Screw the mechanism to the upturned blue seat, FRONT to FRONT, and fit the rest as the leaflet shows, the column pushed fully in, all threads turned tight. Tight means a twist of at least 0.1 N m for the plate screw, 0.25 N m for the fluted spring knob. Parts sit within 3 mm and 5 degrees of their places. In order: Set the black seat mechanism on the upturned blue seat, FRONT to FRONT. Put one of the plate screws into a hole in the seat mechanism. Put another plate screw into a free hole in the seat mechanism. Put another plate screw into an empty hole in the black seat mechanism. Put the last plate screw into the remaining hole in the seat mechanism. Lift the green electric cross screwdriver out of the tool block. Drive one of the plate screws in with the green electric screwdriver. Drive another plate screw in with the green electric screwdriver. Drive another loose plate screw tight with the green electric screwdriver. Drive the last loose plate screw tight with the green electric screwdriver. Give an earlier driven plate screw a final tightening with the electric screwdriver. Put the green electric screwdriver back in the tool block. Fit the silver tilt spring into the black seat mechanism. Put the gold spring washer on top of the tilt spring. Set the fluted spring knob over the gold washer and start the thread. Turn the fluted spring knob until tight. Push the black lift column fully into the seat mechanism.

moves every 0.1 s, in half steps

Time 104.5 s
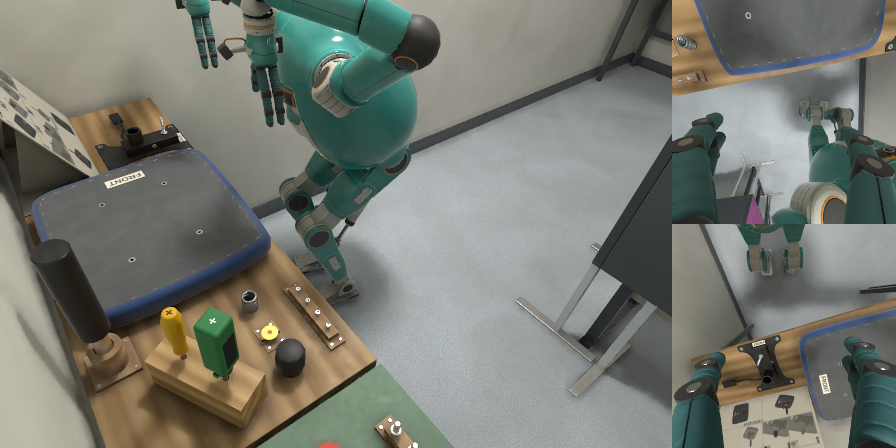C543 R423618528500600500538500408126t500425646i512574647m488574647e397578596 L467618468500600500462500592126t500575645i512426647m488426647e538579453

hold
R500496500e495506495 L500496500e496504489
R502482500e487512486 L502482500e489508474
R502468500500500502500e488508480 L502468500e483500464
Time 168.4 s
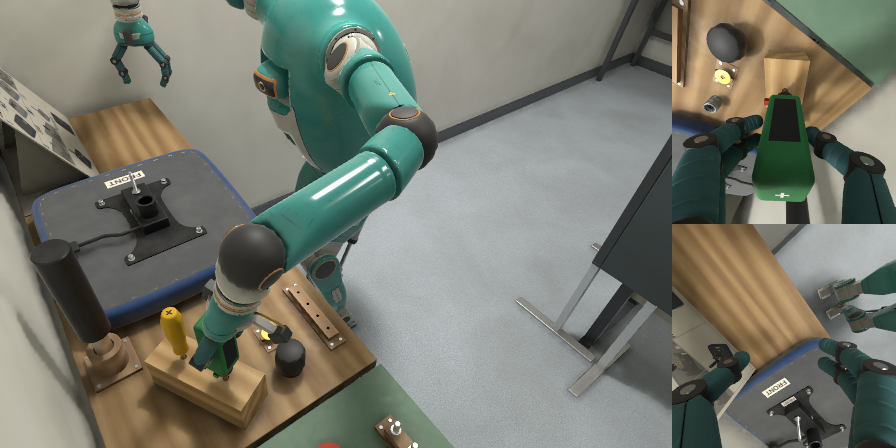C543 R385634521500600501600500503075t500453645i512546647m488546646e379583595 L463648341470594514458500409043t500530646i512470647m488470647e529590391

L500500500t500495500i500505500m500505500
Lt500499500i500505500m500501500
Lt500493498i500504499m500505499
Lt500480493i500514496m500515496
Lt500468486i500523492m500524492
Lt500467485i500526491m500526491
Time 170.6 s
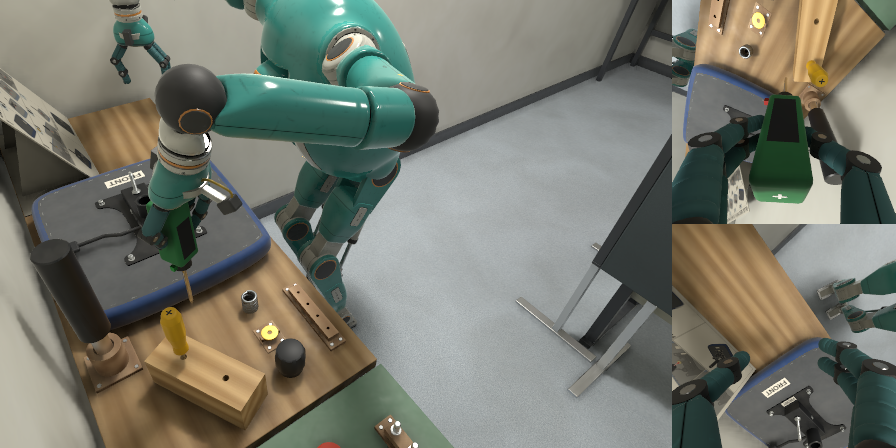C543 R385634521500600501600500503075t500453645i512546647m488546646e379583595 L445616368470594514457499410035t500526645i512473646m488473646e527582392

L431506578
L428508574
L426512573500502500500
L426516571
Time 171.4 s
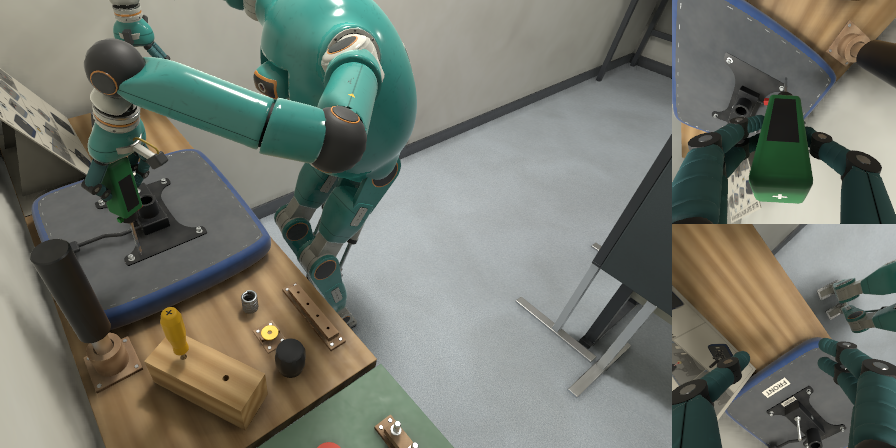C543 R385634521500600501600500503075t500453645i512546647m488546646e379583595 L412623400470594515455500411035t500526645i512473646m488473646e501591390

L450522538
L462520525e465506507
L480510512500502500500
L494502503
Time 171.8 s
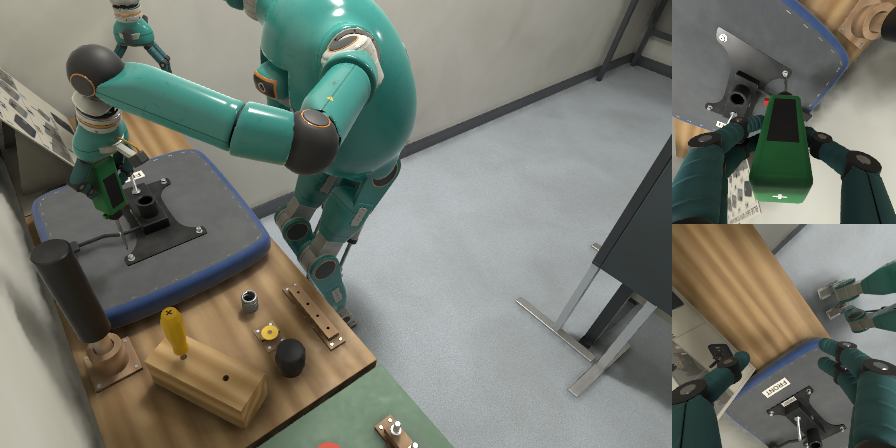C543 R385634521500600501600500503075t500453645i512546647m488546646e379583595 L404627406470594515455500411035t500526645i512473646m488473646e493593391

hold
hold
L500504500
L500510500502500502500
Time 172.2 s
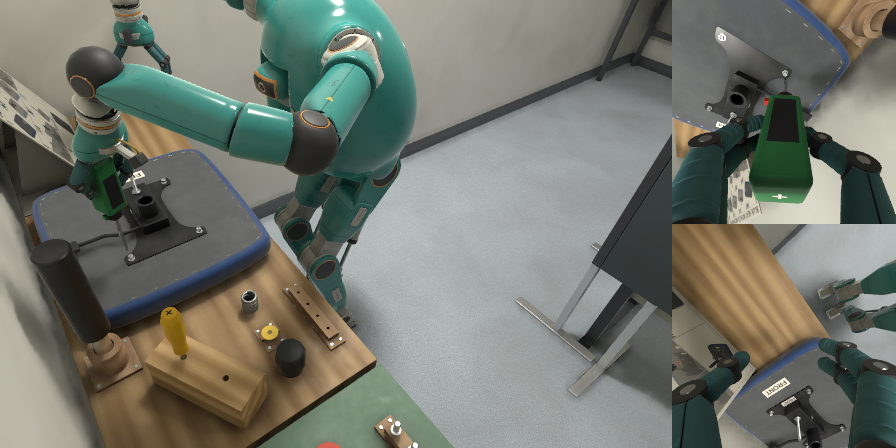C543 R385634521500600501600500503075t500453645i512546647m488546646e379583595 L404628406470594515454500411035t500526645i512473646m488473646e493593391

L502512500
L502508500
hold
hold
hold
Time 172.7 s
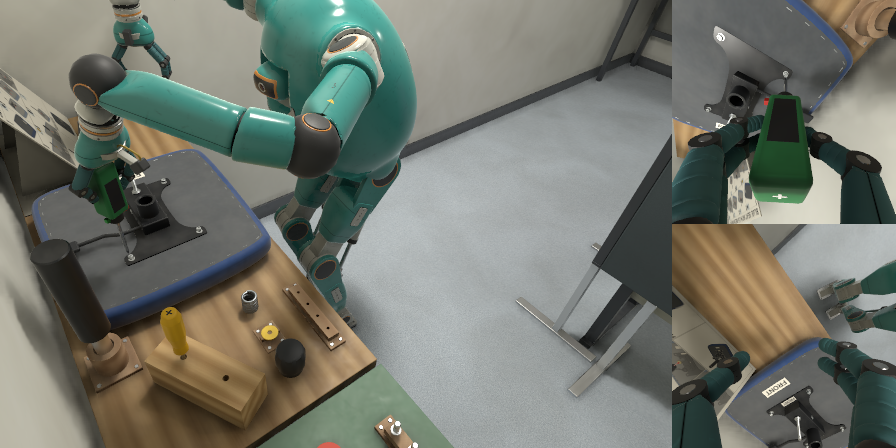C543 R385634521500600501600500503075t500453645i512546647m488546646e379583595 L404630406470594516454500411035t500526645i512473646m488473646e494594391

L500500500502502498500
L500502500
L502504502500500498500
L502504502
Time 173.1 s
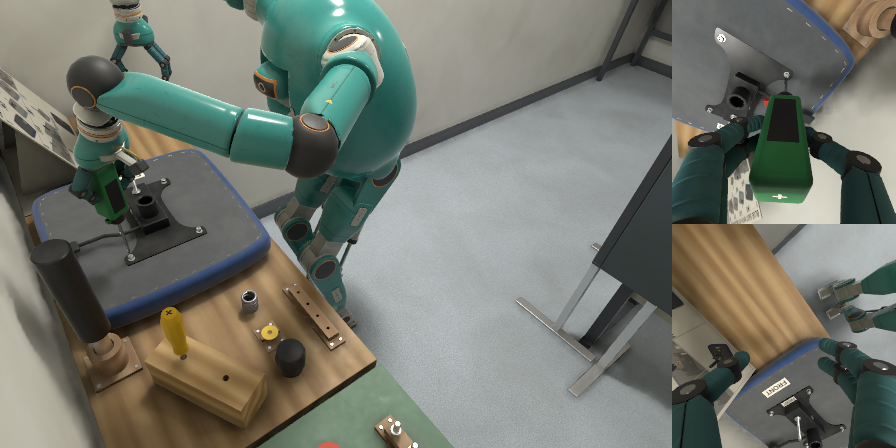C543 R385634521500600501600500503075t500453645i512546647m488546646e379583595 L404631406471594517454501411035t500526645i512473646m488473646e493595391

L502504500
L500506500
L500506500
L500506500t500469486m500528489
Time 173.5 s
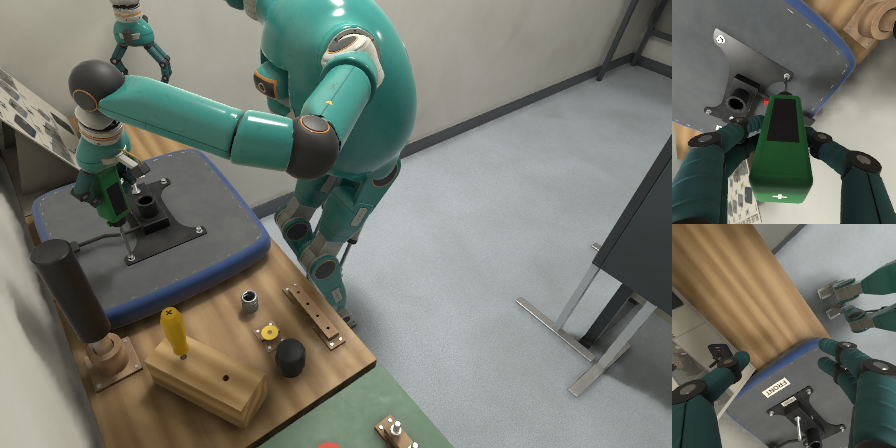C543 R385634521500600501600500503075t500453645i512546647m488546646e379583595 L404632406471594517454501411035t500526645i512473646m488473646e493595391

L500506500
L502508500
hold
L500508500
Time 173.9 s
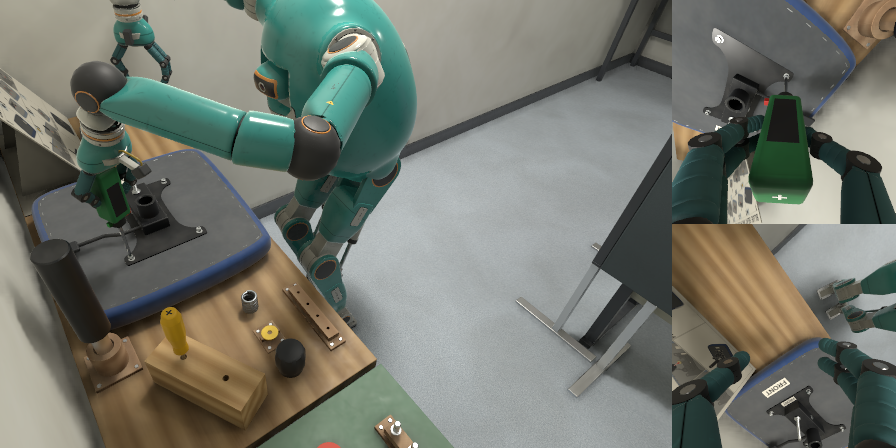C543 R386634521500600501600500503075t500453645i512546647m488546646e379583595 L404632406470594516454501411035t500526645i512473646m488473646e494595391

hold
hold
hold
L502510500
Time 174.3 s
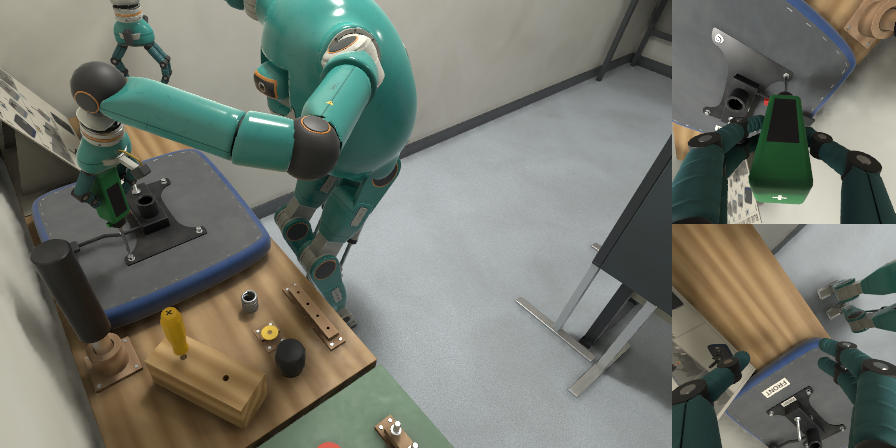C543 R385634521500600501600500503075t500453645i512546647m488546646e379583595 L404632406470594516454501411035t500526645i512473646m488473646e494595391

hold
hold
hold
hold
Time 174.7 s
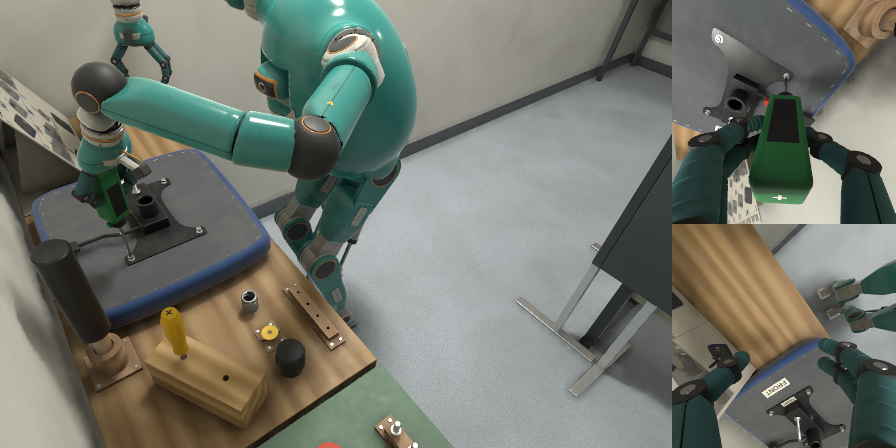C543 R385634521500600501600500503075t500453645i512546647m488546646e379583595 L404633406470594516454501411035t500526645i512473646m488473646e494596391

hold
hold
L500510500
hold
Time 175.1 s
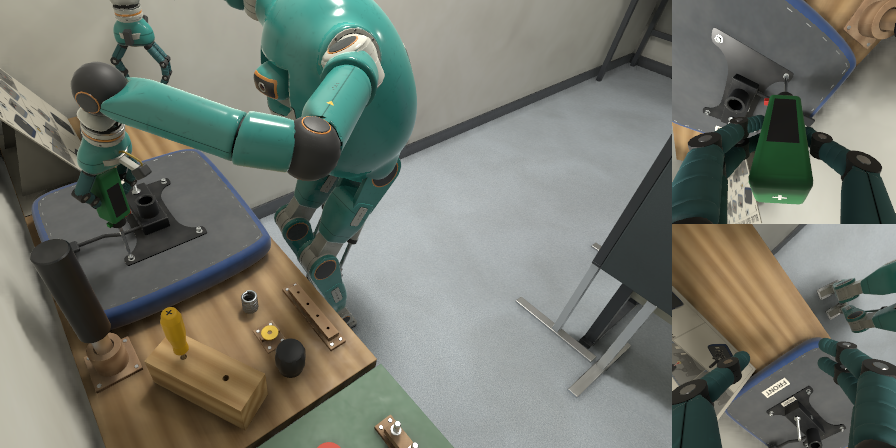C543 R385634521500600501600500503075t500453645i512546647m488546646e379583595 L404633406470594516454501411035t500526645i512473646m488473646e494596391

hold
hold
hold
hold
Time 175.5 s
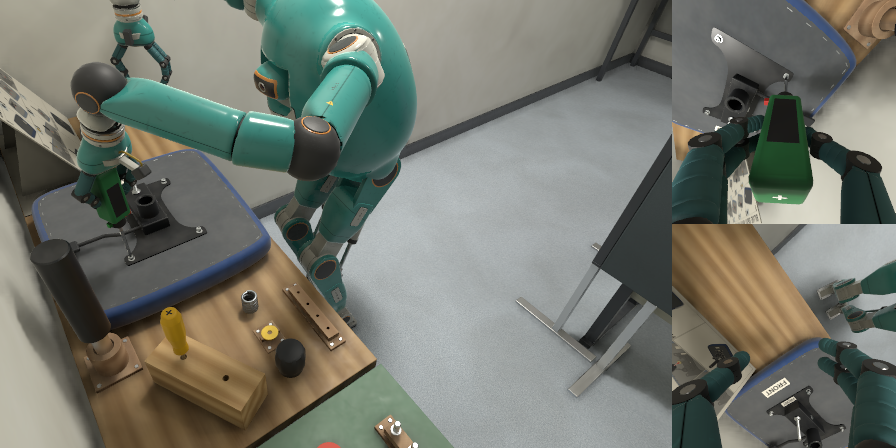C543 R385634521500600501600500503075t500453645i512546647m488546646e379583595 L404633406470594516454501411035t500526645i512473646m488473646e494596391

hold
hold
L500510500
hold
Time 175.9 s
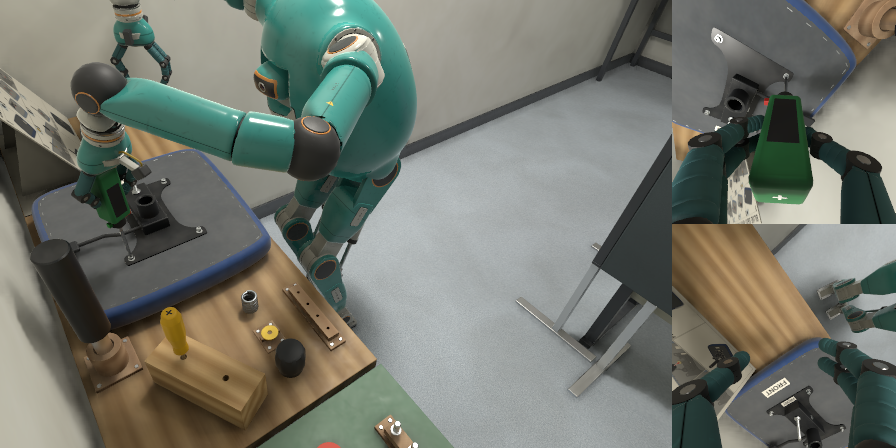C543 R385634521500600501600500503075t500453645i512546647m488546646e379583595 L404633406470594516454501411035t500526645i512473646m488473646e494596391

hold
hold
L502510500
hold
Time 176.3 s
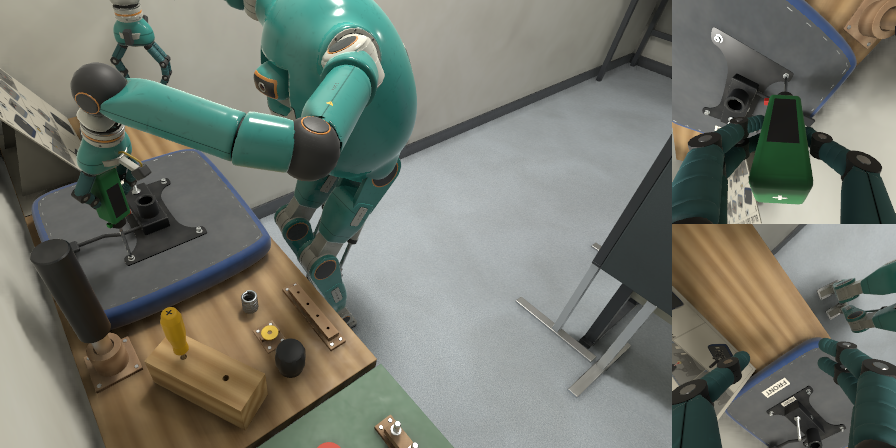C543 R385634521500600501600500503075t500453645i512546647m488546646e379583595 L404633406470594516454501411035t500526645i512473646m488473646e494596391

hold
hold
hold
L500510500
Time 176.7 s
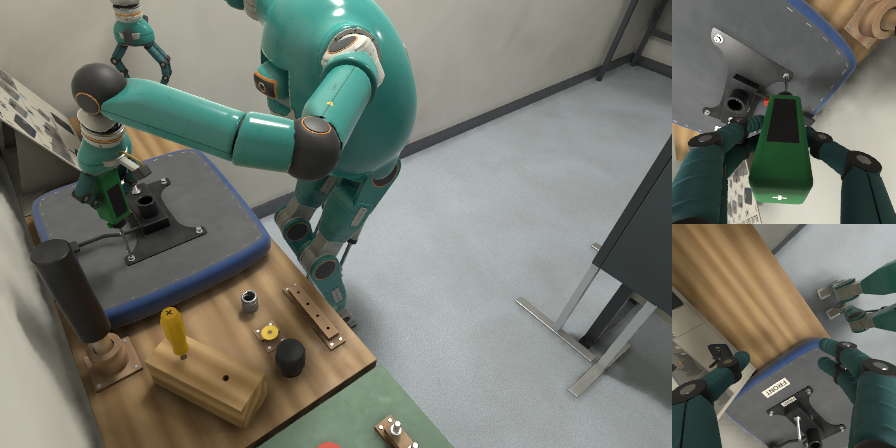C543 R385634521500600501600500503075t500453645i512546647m488546646e379583595 L404633406470594516454501411035t500526645i512473646m488473646e494596391

hold
hold
L502512498
hold
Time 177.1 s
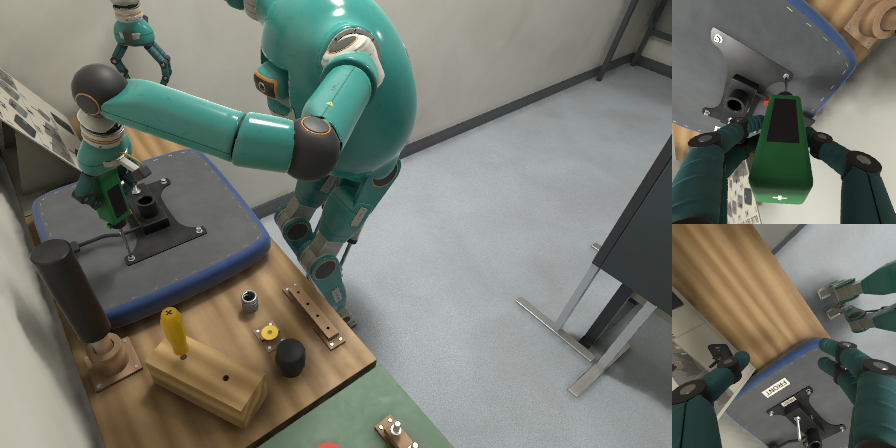C543 R385634521500600501600500503075t500453645i512546647m488546646e379583595 L404633406470594516454501411035t500526645i512473646m488473646e494596391

hold
L500510500
hold
Lt500469487i500528489
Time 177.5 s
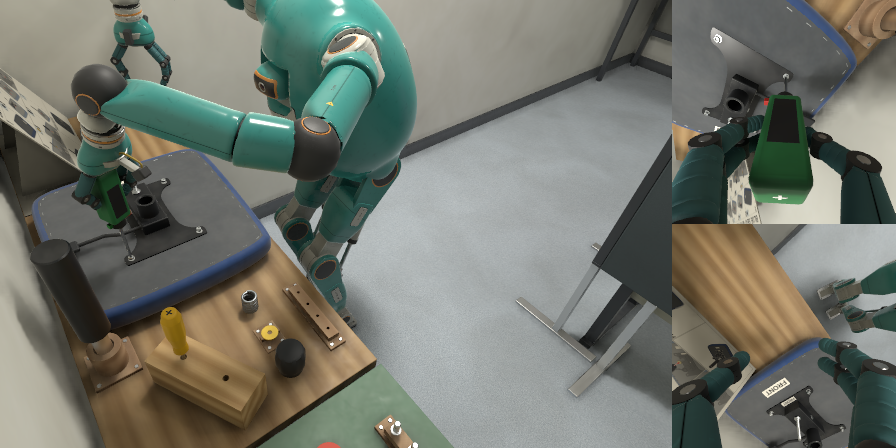C543 R385634521500600501600500503075t500453645i512546647m488546646e379583595 L404633406470594516454501411035t500526645i512473646m488473646e494596391

hold
hold
hold
L502510500
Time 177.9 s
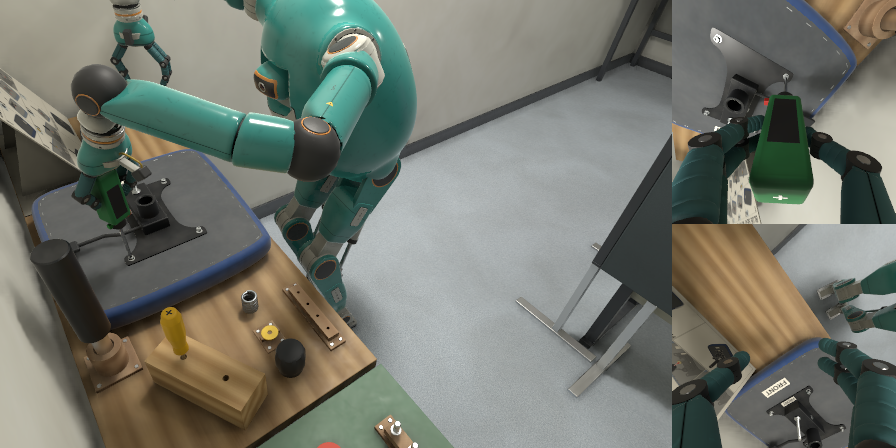C543 R385634521500600501600500503075t500453645i512546647m488546646e379583595 L404633406470594516454501411035t500526645i512474646m488473646e494596391

hold
hold
hold
hold
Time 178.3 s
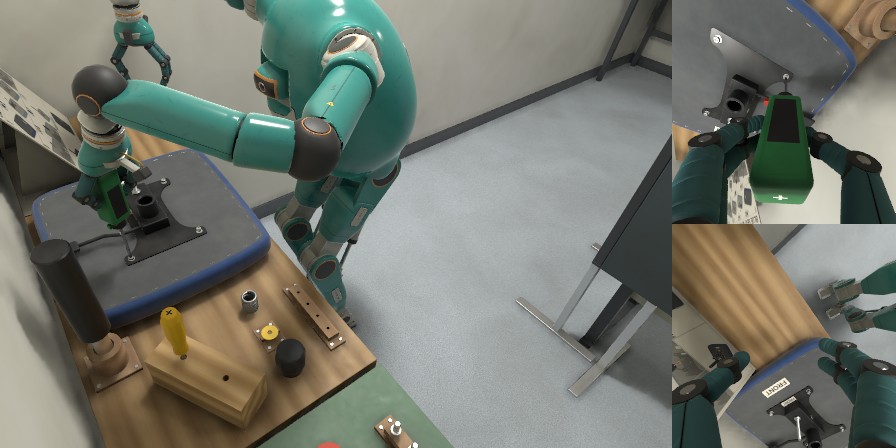C543 R385634521500600501600500503075t500453645i512546647m488546646e379583595 L404634406470594516454501411035t500526645i512474646m488473646e494596391

hold
hold
hold
hold
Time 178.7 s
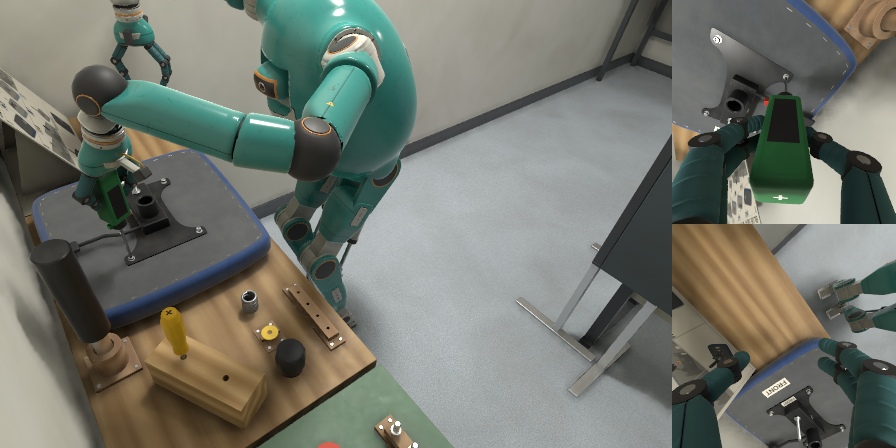C543 R385634521500600501600500503075t500453645i512546647m488546646e379583595 L404634406470594516454501411035t500526645i512474646m488473646e494596391

hold
hold
hold
L500508500
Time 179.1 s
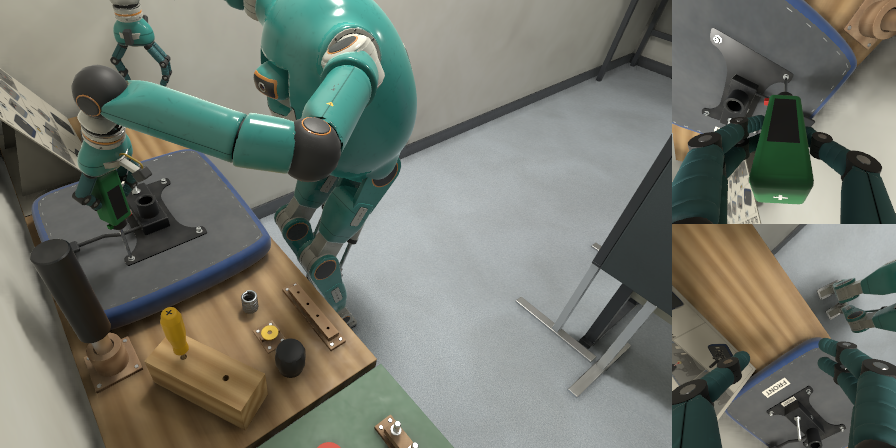C543 R385634521500600501600500503075t500453645i512546647m488546646e379583595 L404634406470594516454501411035t500526645i512474646m488473646e494596391

hold
hold
hold
hold
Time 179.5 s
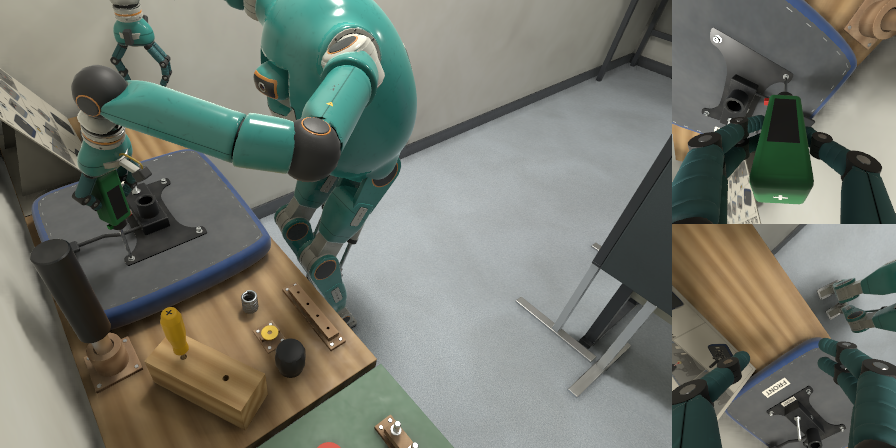C543 R385634521500600501600500503075t500453645i512546647m488546646e379583595 L404634406470594516454501411035t500526645i512474646m488473646e494596391

hold
hold
hold
hold
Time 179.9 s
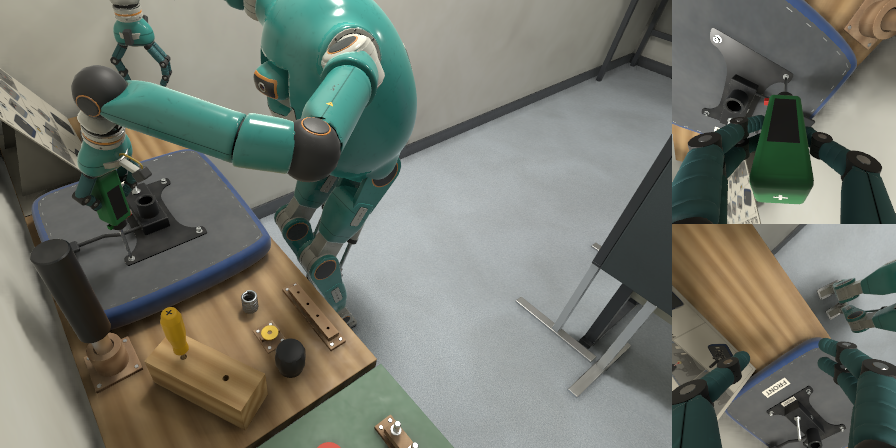C543 R385634521500600501600500503075t500453645i512546647m488546646e379583595 L404634406470594516454501411035t500526645i512474646m488473646e494596391

hold
hold
hold
hold
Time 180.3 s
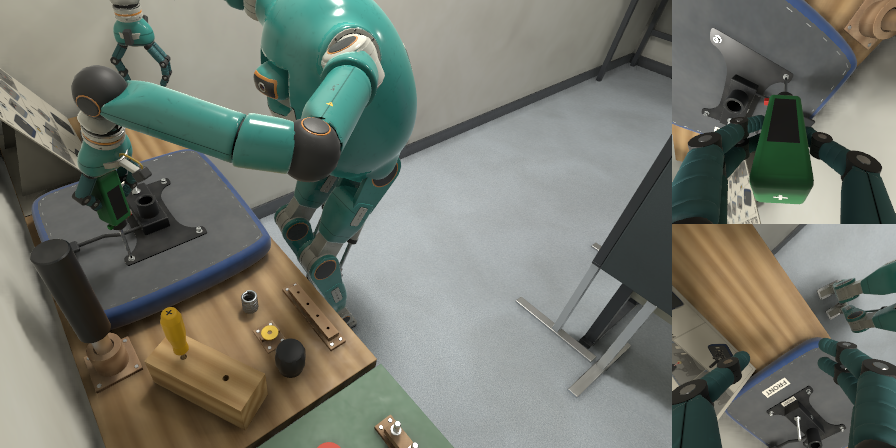C543 R385634521500600501600500503075t500453645i512546647m488546646e379583595 L404634406470594516454501411035t500526645i512474646m488473646e494596391

hold
hold
hold
hold
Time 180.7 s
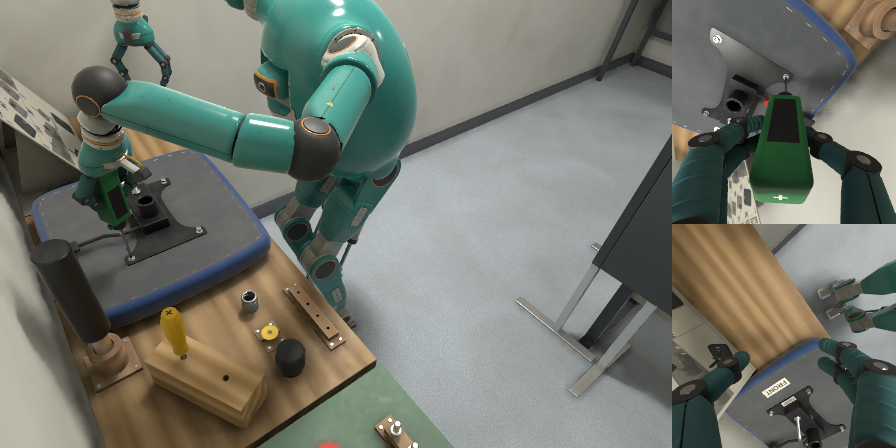C543 R385634521500600501600500503075t500453645i512546647m488546646e379583595 L404634406470594516454501411035t500526645i512474646m488474646e494596391

hold
hold
hold
hold
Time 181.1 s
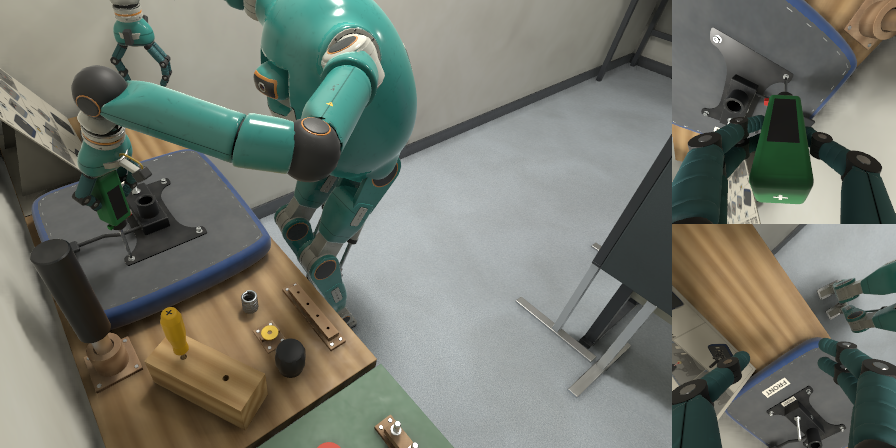C543 R385634521500600501600500503075t500453645i512546647m488546646e379583595 L404634406470594516454501411035t500526645i512473646m488474646e494596391

hold
hold
hold
hold
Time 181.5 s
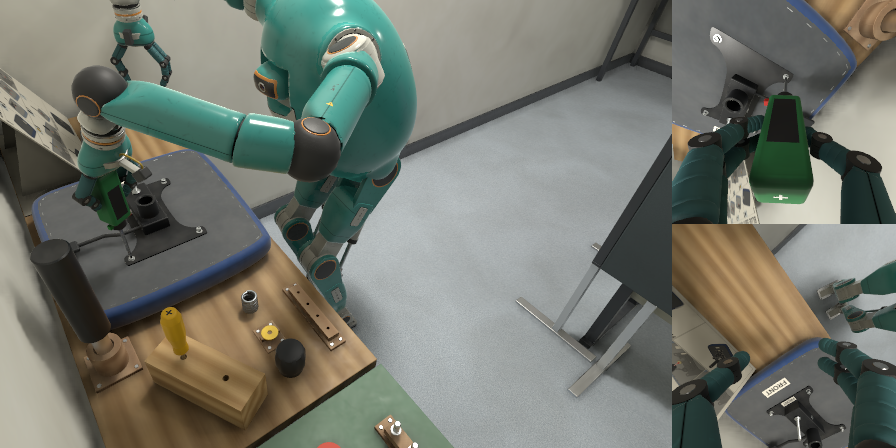C543 R385634521500600501600500503075t500453645i512546647m488546646e379583595 L404634406470594516455501411035t500526645i512473646m488474646e494596391

hold
L500500502500500498500
L502496502500494498500
L500494502502490500500
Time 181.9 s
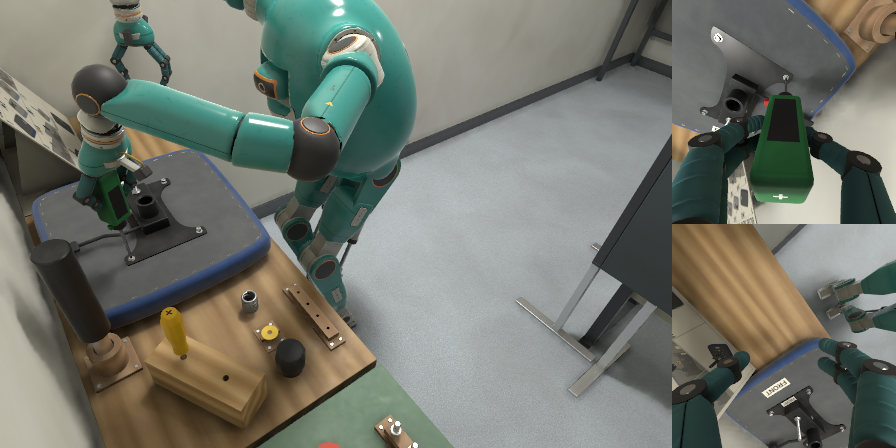C543 R385634521500600501600500503075t500453645i512546647m488546646e379583595 L404634406471594515457501410035t500526645i512474646m488474646e494596391

L500492502502490500500
L500484502500494500500
L501472504
L494466511500502500500
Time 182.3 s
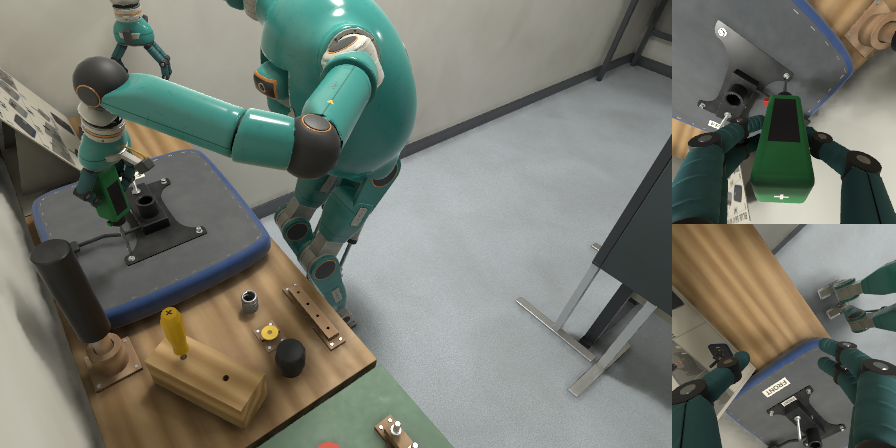C543 R385634521499600501600500503075t500453645i512546647m488546646e379583595 L404631406470594514462501407035t500526645i512474646m488474646e494594391

L484460523
L471464542500504500500
L458470559500504500500
L450480568500504500500
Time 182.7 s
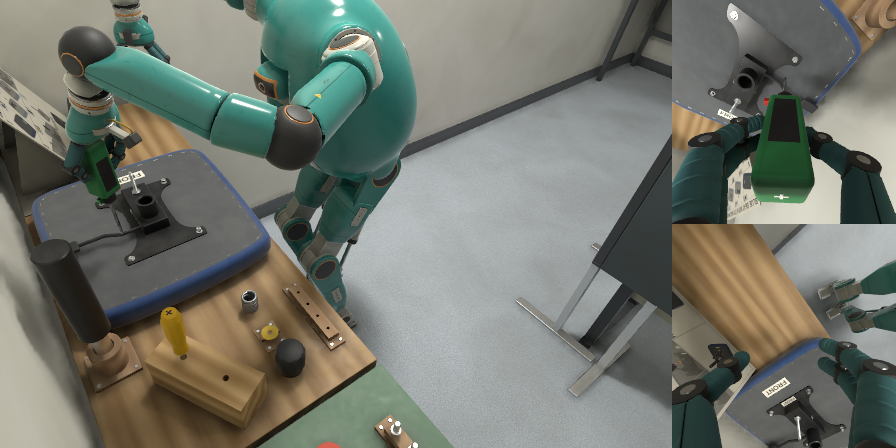C543 R385634521500600501600500503075t500453645i512546647m488546646e379583595 L398623415470594514460501408035t500526645i512474646m488474646e485592394

L447486573500504500500
L445496575500504500500
L445504575500504500500
L446512571500504500500
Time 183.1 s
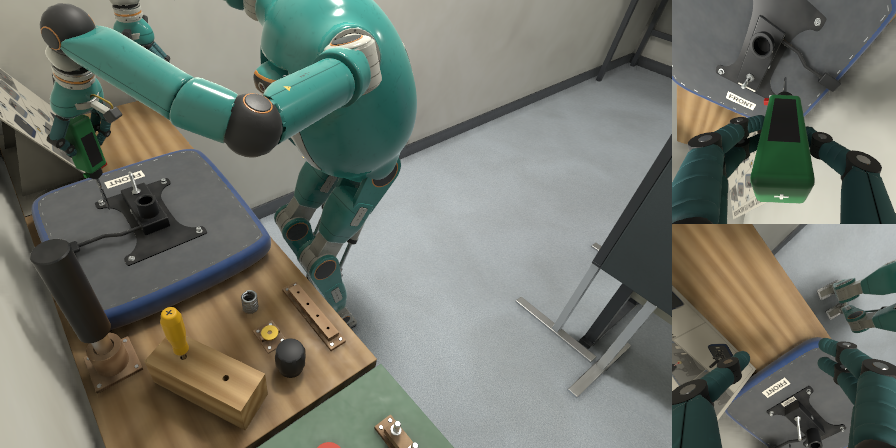C543 R385634521500600501600500503075t500453645i512546647m488546646e379583595 L385623431471594515457501410035t500526645i512474646m488474646e470592401

L449514566500504502500
L458518557500504502500
L466518547
L476520533500502500500
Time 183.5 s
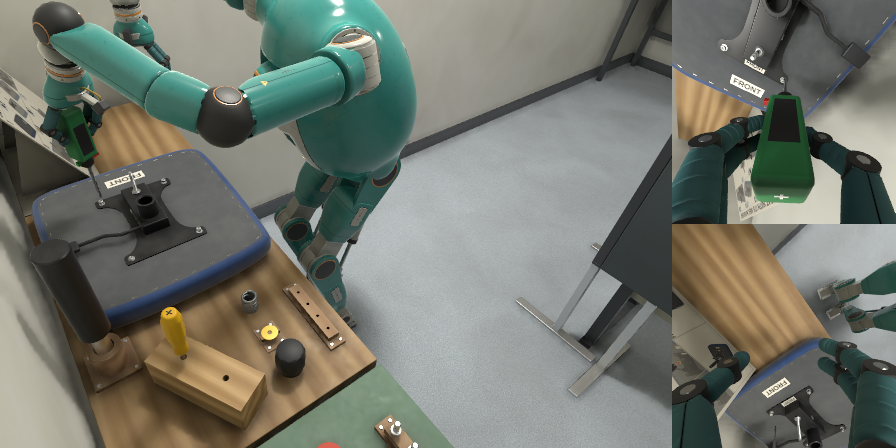C543 R385634521500600501600500503075t500453645i512546647m488546646e379583595 L376627444471594516455501411035t500526645i512474646m488474646e459593409

L484518523
L492510512
hold
hold
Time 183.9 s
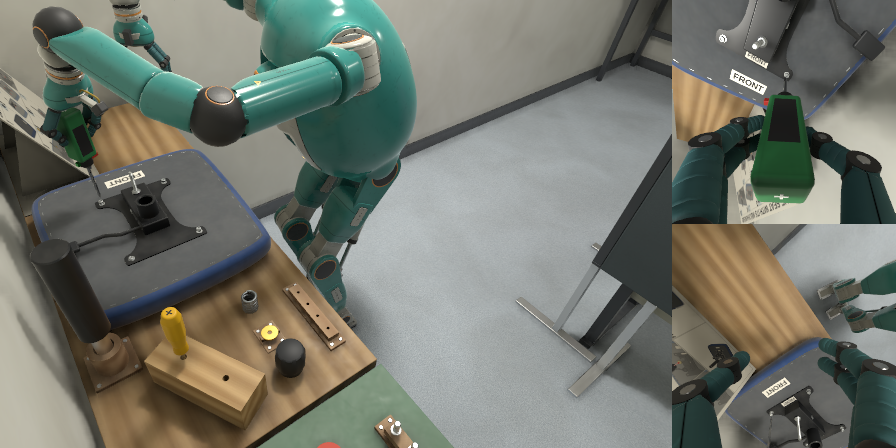C543 R385634521500600501600500503075t500453645i512546647m488546646e379583595 L373629447471594516454501411035t500526645i512474646m488474646e457595411

hold
hold
L500500498500500502500
hold
L502500500498500500500
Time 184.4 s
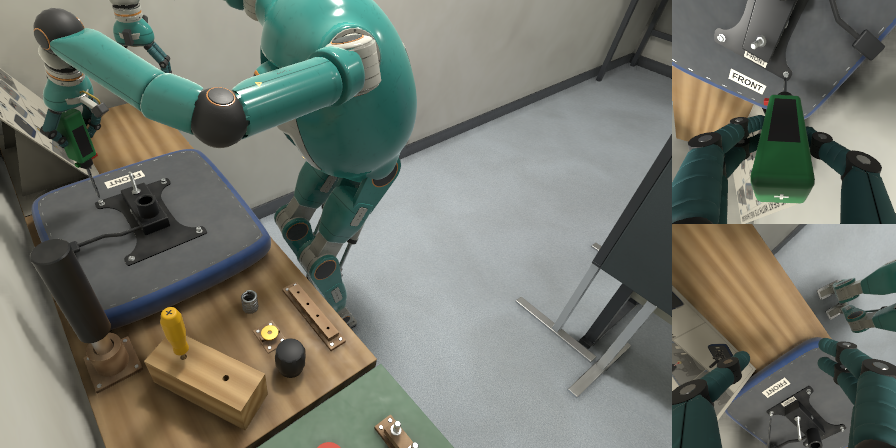C543 R385634521500600501600500503075t500453645i512546647m488546646e379583595 L373630447470594516454501411035t500526645i512474646m488474646e457595410

hold
hold
L500498500
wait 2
L500500500
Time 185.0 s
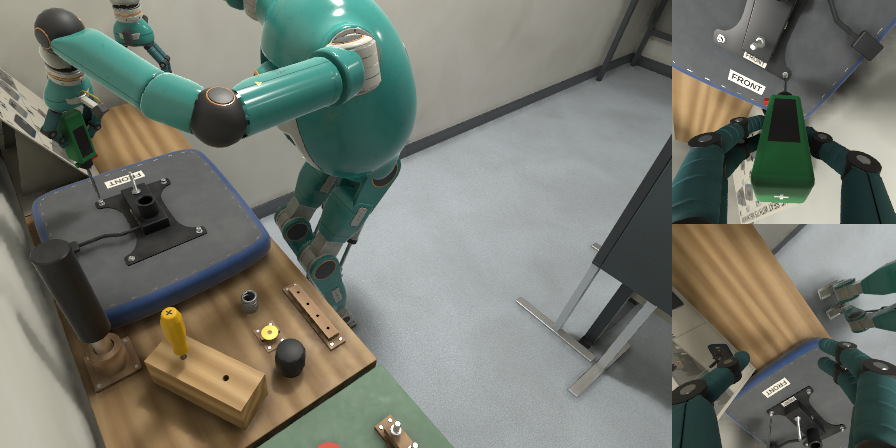C543 R385634521500600501600500503075t500453645i512546647m488546646e379583595 L373630447470594515454500411035t500526645i512474646m488474646e457595410

L500502502500498502500
L502504502
L502504500
L500504498
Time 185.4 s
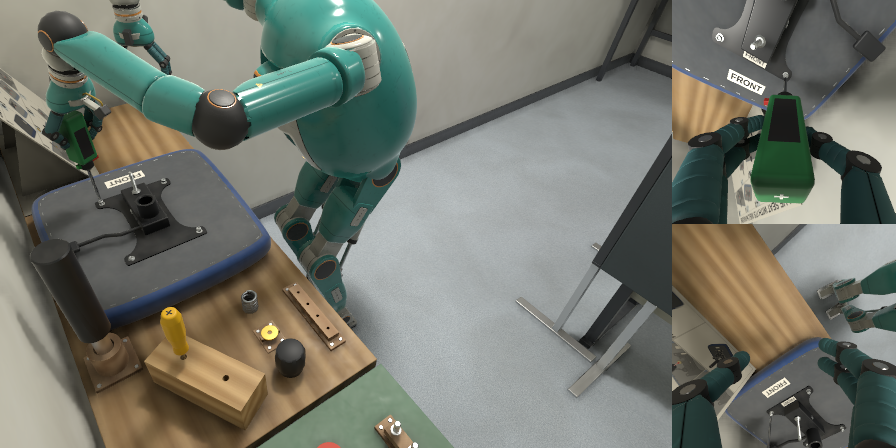C543 R385634521500600501600500503075t500453645i512546647m488546646e379583595 L373631447469594515455500411035t500526645i512474646m488474646e458596410

L500506500
L500506500
L500506500
L500506500
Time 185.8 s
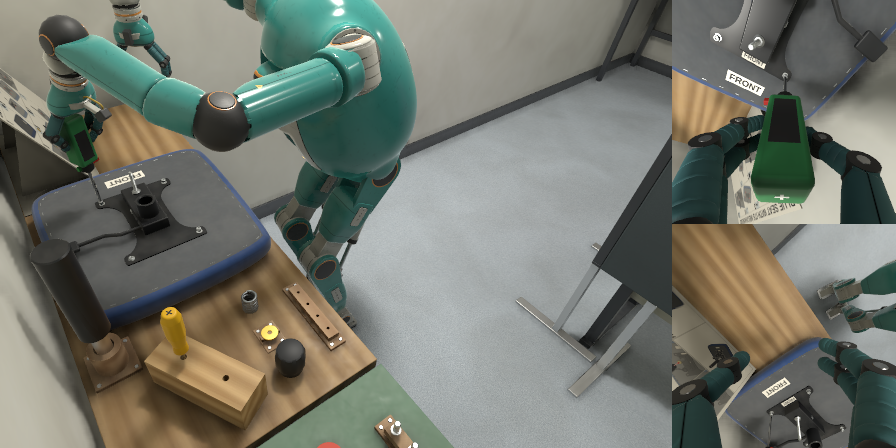C543 R385634521500600501600500503075t500453645i512546647m488546646e379583595 L373632447469594515455500411035t500526645i512474646m488474646e458596410

L500508500
L500508500
hold
hold
L502510500
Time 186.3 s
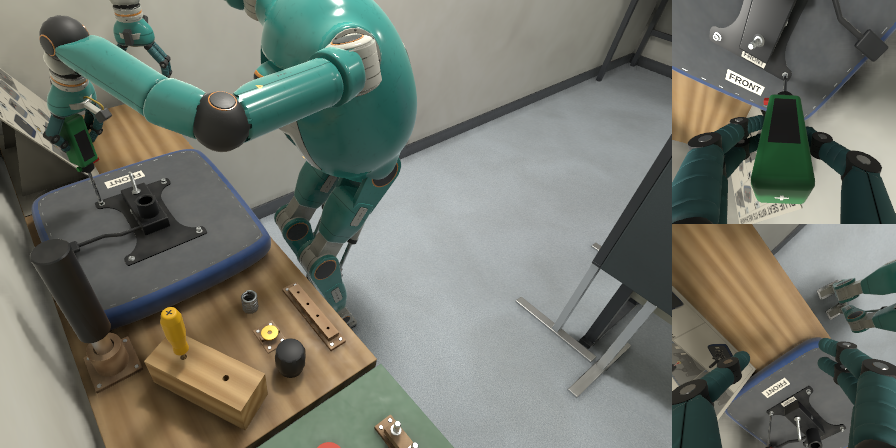C543 R385634521500600501600500503075t500453645i512546647m488546646e379583595 L373632447469594515455500411035t500526645i512474646m488474646e458597410

hold
hold
hold
hold
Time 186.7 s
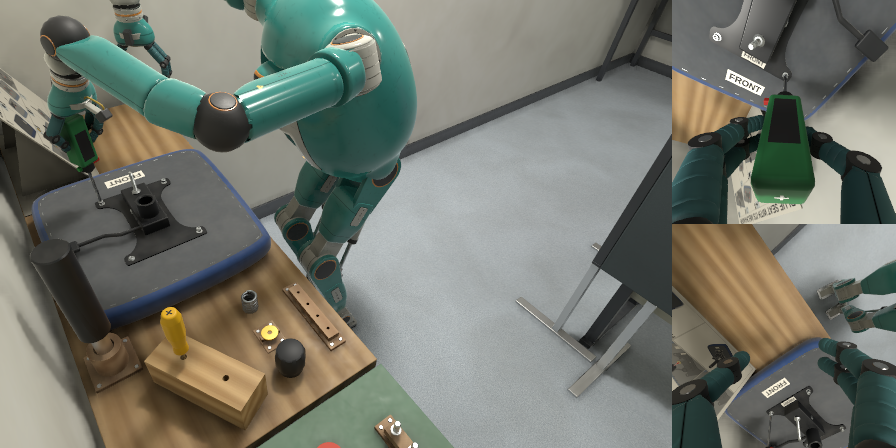C543 R386634521500600501600500503075t500453645i512546647m488546646e379583595 L373633447469594515455499411035t500526645i512474646m488474646e458597409

hold
hold
hold
L500510500
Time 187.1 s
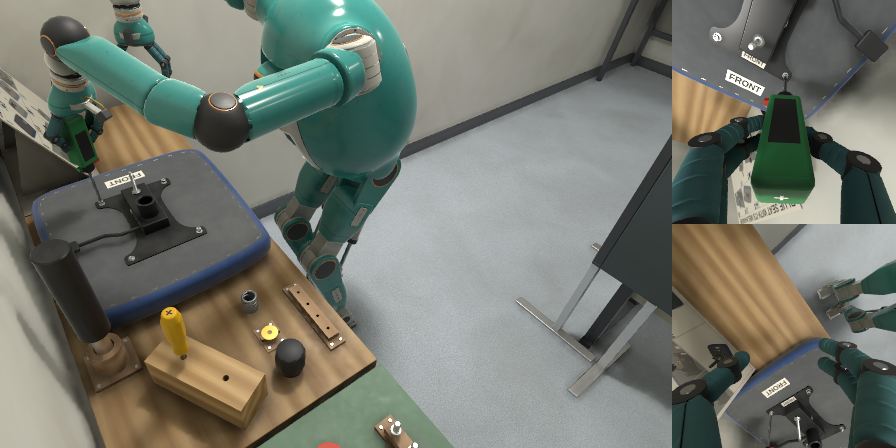C543 R386634521500600501600500503075t500453645i512546647m488546646e379583595 L373633447469594515455499411035t500526645i512474646m488474646e458597409

hold
hold
hold
hold
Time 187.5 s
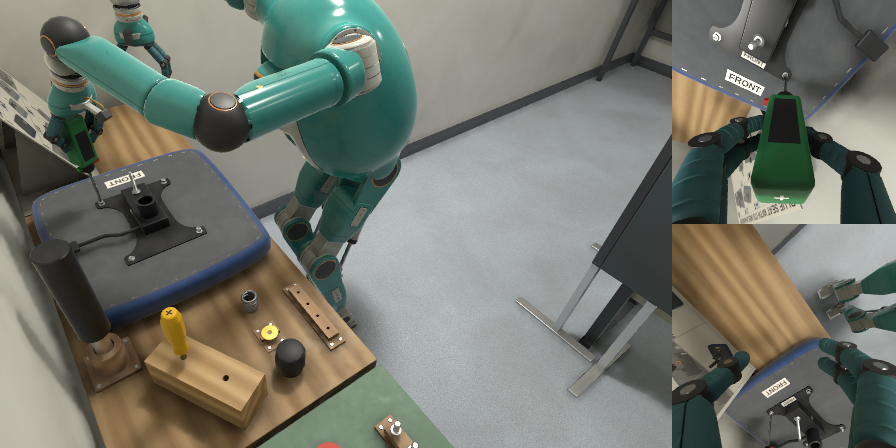C543 R386634521500600501600500503075t500453645i512546647m488546646e379583595 L373633447469594515455499411035t500526645i512474646m488474646e458597410

hold
hold
hold
L502510500
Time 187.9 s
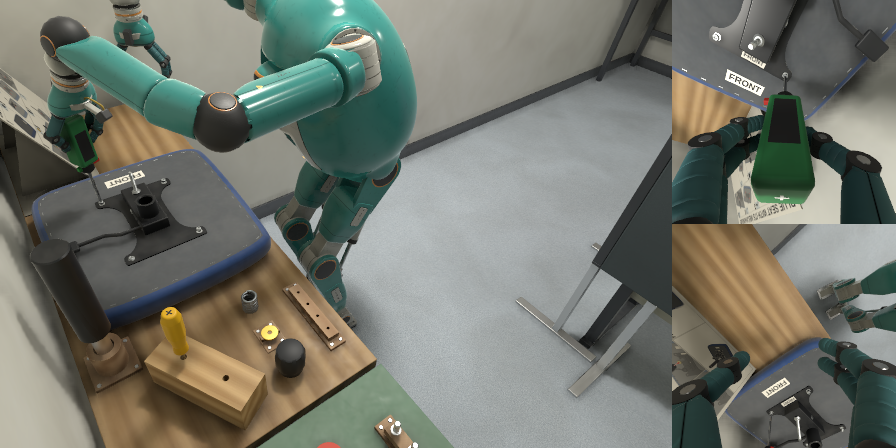C543 R385634521500600501600500503075t500453645i512546647m488546646e379583595 L373633447469594515455499411035t500526645i512474646m488474646e458597410

L502510500500500498500
Lt500469488
L500510500
hold
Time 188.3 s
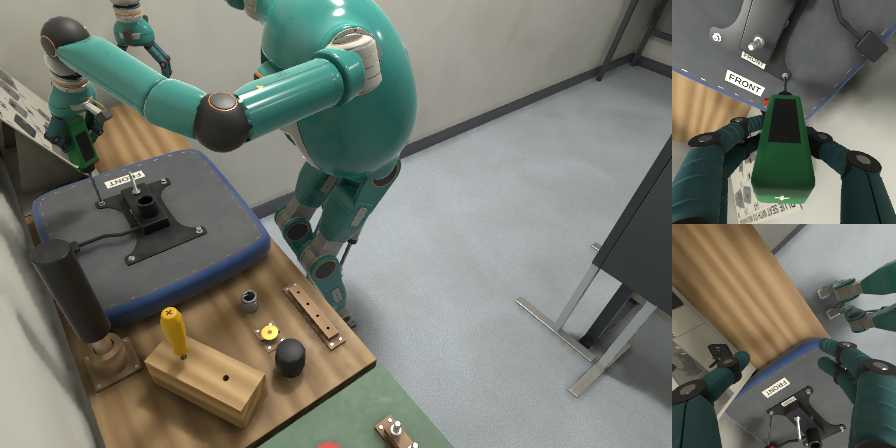C543 R386634521500600501600500503075t500453645i512546647m488546646e379583595 L373633447469594515455499411035t500526645i512474646m488474646e458597410

hold
hold
hold
L500510500
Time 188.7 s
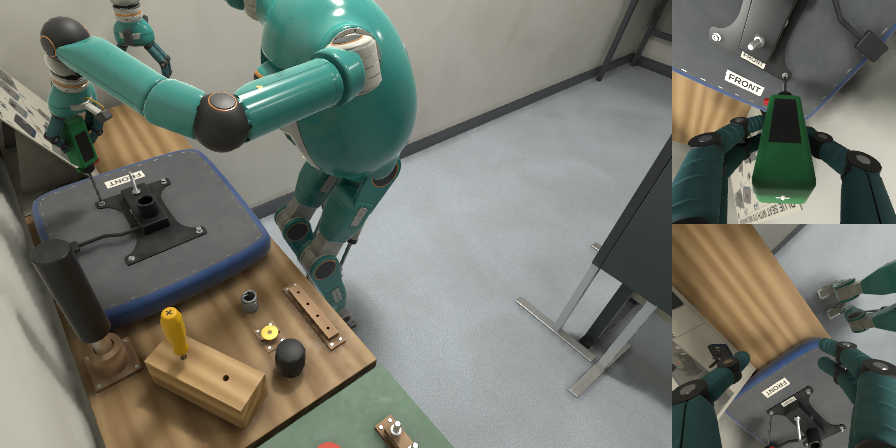C543 R386634521500600501600500503075t500453645i512546647m488546646e379583595 L373633447469594515455499411035t500527645i512474646m488474646e458597410

hold
L502512500
hold
hold
